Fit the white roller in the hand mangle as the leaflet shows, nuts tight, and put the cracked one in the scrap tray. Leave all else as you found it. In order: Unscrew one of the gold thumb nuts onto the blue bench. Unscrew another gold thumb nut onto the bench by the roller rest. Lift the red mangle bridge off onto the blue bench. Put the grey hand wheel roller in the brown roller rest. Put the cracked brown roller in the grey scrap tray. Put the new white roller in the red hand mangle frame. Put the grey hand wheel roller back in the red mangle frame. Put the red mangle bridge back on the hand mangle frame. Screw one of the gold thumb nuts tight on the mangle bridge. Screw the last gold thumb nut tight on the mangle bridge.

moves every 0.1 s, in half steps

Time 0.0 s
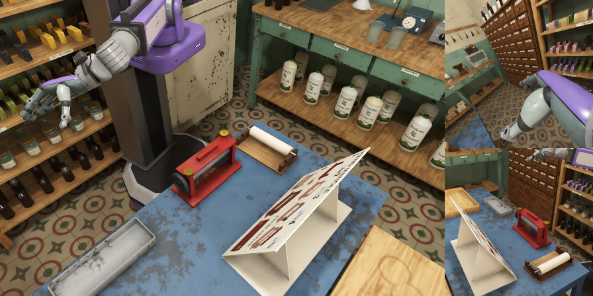C546 R390623398474553419405500531093t515490622i521603619m504605623r487605619l472601598e432602457

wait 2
Ri501500500r500493502l500498501
Ri502500500m501500500r500464501l501481507
Rm502500500r501442485l504457503
Rm502500500r503438464l509439482
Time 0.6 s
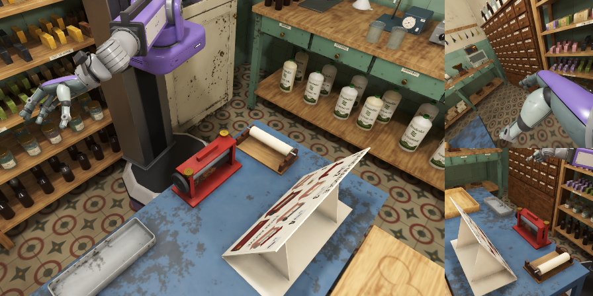C546 R390623398474553420405500531093t515490622i523603619m505605623r487572621l473583605e432602457

Ri501500500r504460461l509451468
Rr503483471
Rr501497489l503492483
Rr500499495l502498494
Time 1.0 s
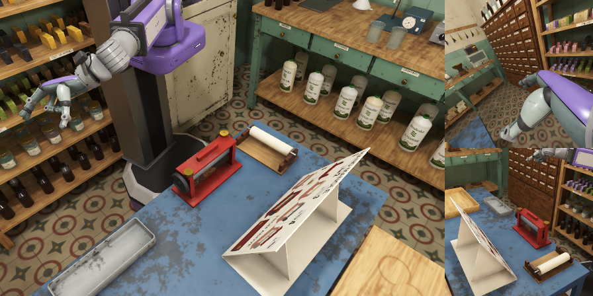C546 R390623398474553420405500531093t515490622i524603619m506605623r491532581l481533574e432602457

R500494500
R500482500r500499497l501500498e500482500
R501470502e500470500
R501470502
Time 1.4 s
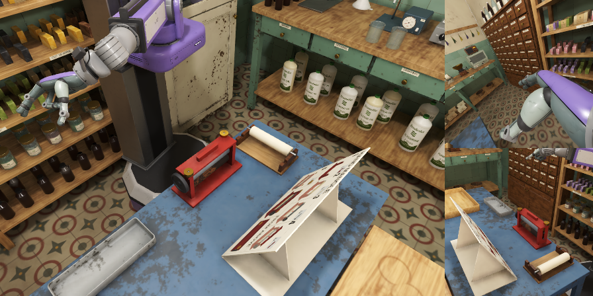C546 R390619398474553420405500531093t515490622i524603619m506605623r491532579l482533571e432599457

R501482502e500484500
hold
hold
hold
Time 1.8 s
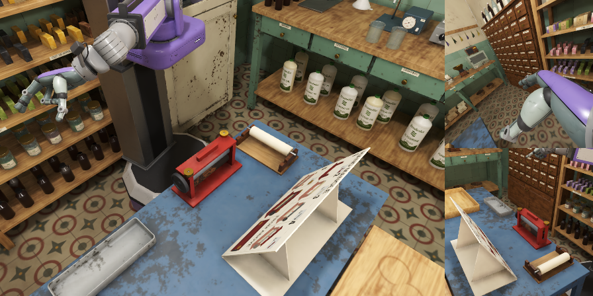C546 R390617398474553420405500531093t515490622i524603619m506605623r491532578l482533570e432597457

hold
R513508494503502496500t500503500i500498501m500498500
R526522486507502492500t500506500i500495502m500494500
R546536476515504489500t500509500i500492502m500491500
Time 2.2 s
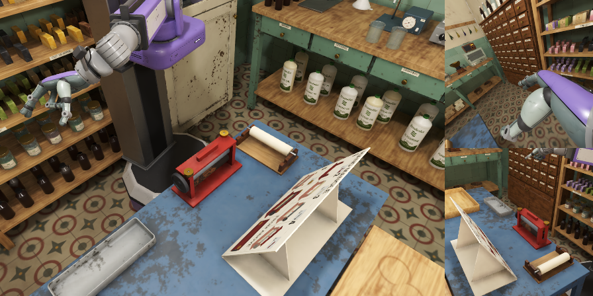C546 R393621396475557422405502532091t515494622i524600620m506601623r491532578l482533570e434597455

R567550473521504484500t500510500i500491503m500489500
R588560470527504478500t500511500i500490502m500489500
R605568471533506476500t500511500m500489500
R618570478538504478500t500511500i500492501m500489500
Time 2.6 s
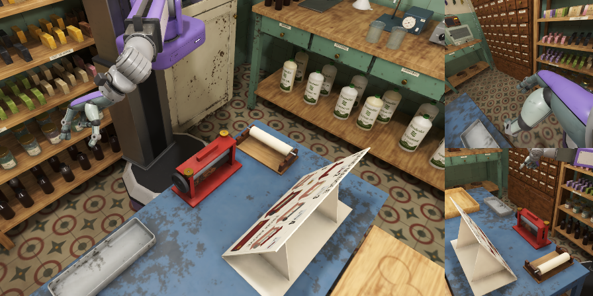C546 R414635391482575437408509537066t515507622i524589623m506588623r491532578l482533570e446599442

R623568485541502479500t500509500i500491501m500489500
R625560493539502480500t500506500i500489500m500489500
R626556501540502481500t500505500i500490500m500495500
R628554509540500481500t500505500m500496500
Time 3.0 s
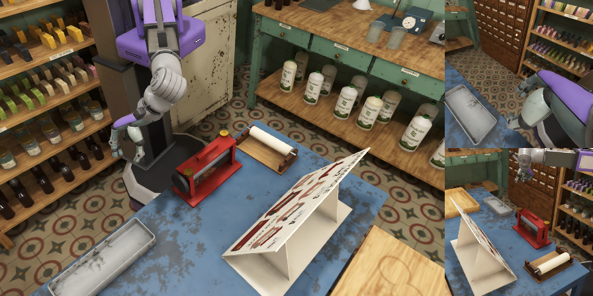C546 R441649391492592462410509542046t515516622i524577623m506577623r491532578l482533570e464602428

R628552513541498483500t500505500i500499500
R624552520540496486500t500500499i500496499m500496499
R615550524539496489500t502521494i499486498m500486496r500499497l501499498
R592544523533498489500t500498500i500499500m501500500r500500499l500500501
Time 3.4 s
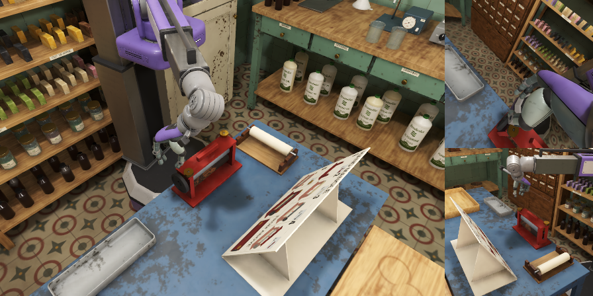C546 R466660396500599488410505542027t516527620i523568622m506568621r491531577l482532569e483608418

R568536519525498493500t500499501m500504501
R542522514515498495500r500500501
R523510507507500497500
R509504505503500496500l501500500
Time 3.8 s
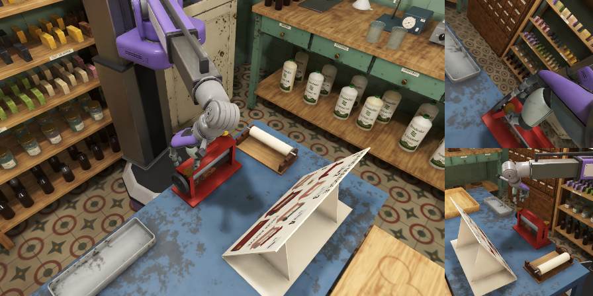C546 R475665399503600498409503542039t515520622i524574623m506575623r491531578l481532571e491613415

hold
R498500501502500499500
hold
hold
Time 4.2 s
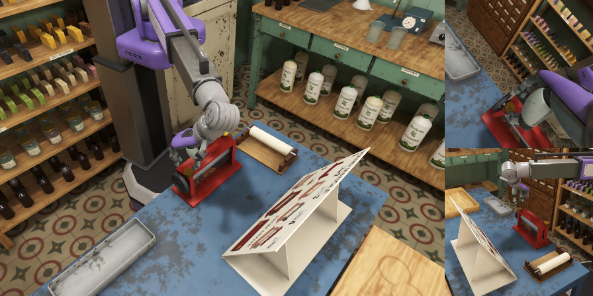C546 R475665399503600499409503542040t515520622i524575623m506575623r491531578l482532570e491613415

hold
hold
hold
R499496503
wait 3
R502512508500504500500
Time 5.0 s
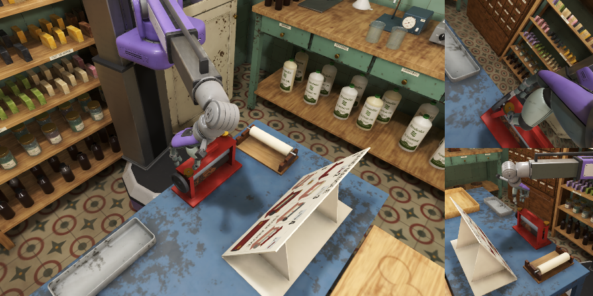C546 R475665399503600499409503542040t515520622i524575623m506575623r491531578l482532570e491613415

R505526515498510501500
R503534512498510501500
R502536504500510500500
R500534500500508500500
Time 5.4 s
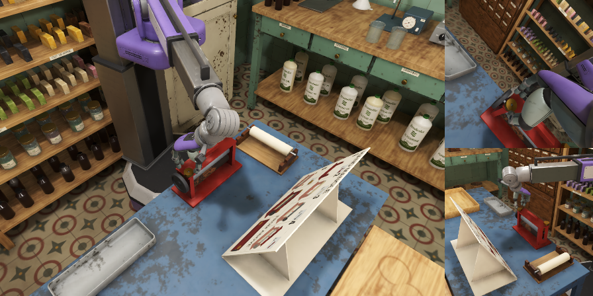C546 R475672401503600498413503548040t515520622i524575623m506575623r491531578l482532570e491619415

R500526500500506500500
R500514500
hold
R499500503
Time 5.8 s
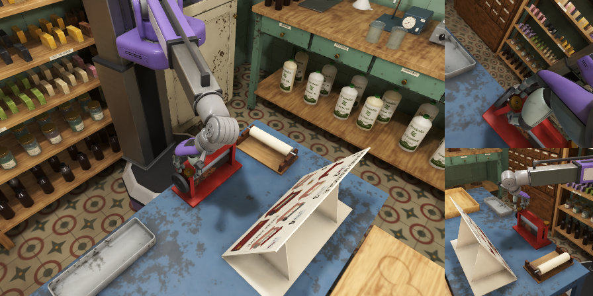C546 R476675401502600498414503551040t515520622i524575623m506575623r491531578l482532570e491622414

R499500503
hold
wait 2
Rt500504500i500497500m500497500
Rt500506500i500495500m500495500
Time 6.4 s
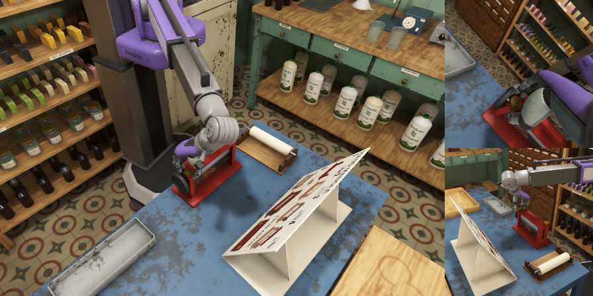C546 R476676401502600498414503551037t515522622i524573623m506574623r491531578l482532570e491622415

R500498500m500495500
Rt500505500i500495500m500495500
R498498501499498498500t500504500i500495500m500495500
R498498501t500504500i500495500m500495500
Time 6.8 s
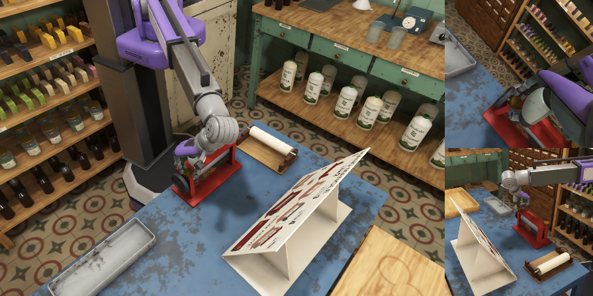C546 R476676401503600498413504550026t515527622i524567623m506568623r491531578l482532570e491622415

R498498501500498500500t500499500i500495500m500495500
Ri500499500m500497500
R501498502500494500500t501512496i499495499m500495498r500500498l501500499
R501498502500490500500t502525491i498490497m500490495r500499496l501499497
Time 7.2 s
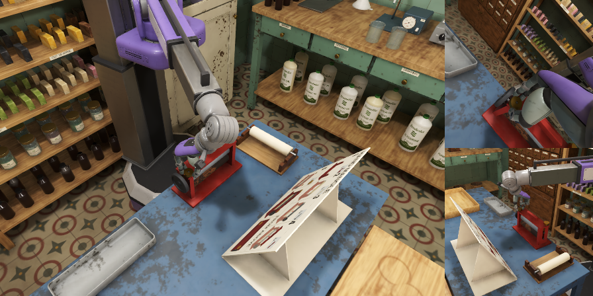C546 R476675401503600498412504547023t516527622i524565623m506566623r491531578l482532570e491622415

R500498500500480500500t503532486i498485495m500486493l502499496
R498498501500464500500t503530488i498484496r500499496l502499496
R498498501500432500500i498484496m499486494r500499496l502500496
R498498501500404500500r500499496l501499496
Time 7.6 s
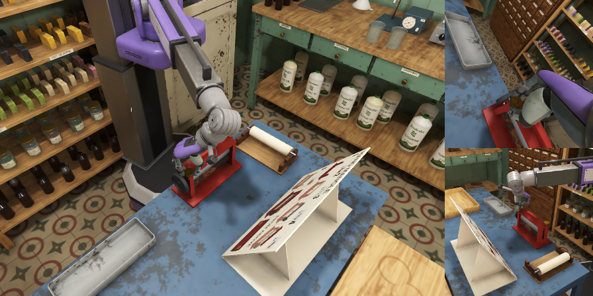C546 R476676401504600500401504512021t515529622i525564623m506565622r492530573l483531564e492622422

R498498501500390500500t503529487r500499496l501499496
R498498501498388501500r500499496l501499496
R499498503497390499500r500499496
R499498503497390499500r500499496l501500498
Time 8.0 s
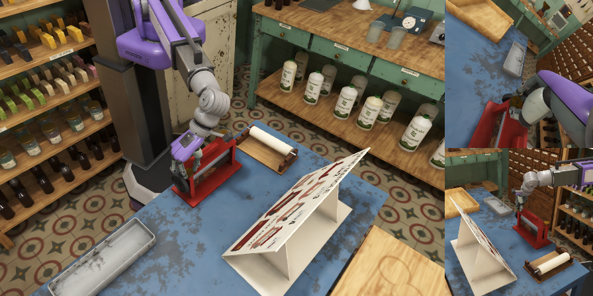C546 R476676401503600503424504435020t516529622i525565623m505565622r492529569l484530560e485622441

R498498501499388498500r500499496l500501498
R498498501499390498500
R498498501497392499500
R498498501497394499500i497484495r500500497l500501499
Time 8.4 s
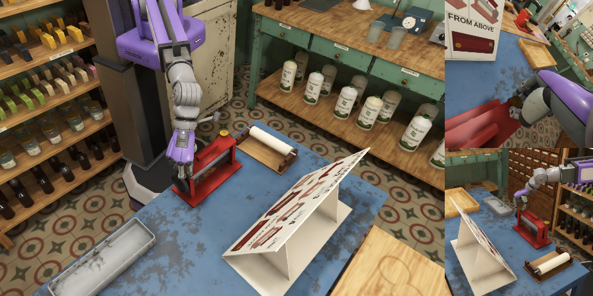C546 R476676401498600504504504400020t516530622i525565623m505565622r492528566l483531557e465621451

R498498501499396498500
R498498501501396497500
R498498501501392497500
R500498500500390496500t501527488i497483495r500501498
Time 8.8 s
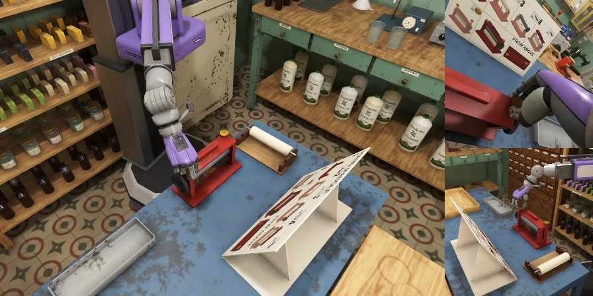C546 R476676401496600503567505426020t516530621i524565623m505565622r492528565l483531556e455621444

R500498500500388496500
R500498500501388497500
R500498500502388499500
R500498500504390498500
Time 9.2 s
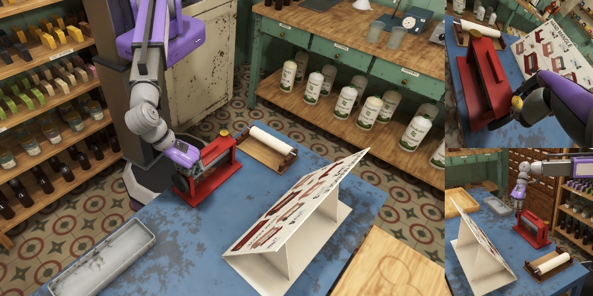C546 R476676401496600499600504498020t516530621i524565623m505565622r492529564l483531556e448622426

R500498500504388498500
R500498500503388501500
R500498500503390501500
R501498502503392501500
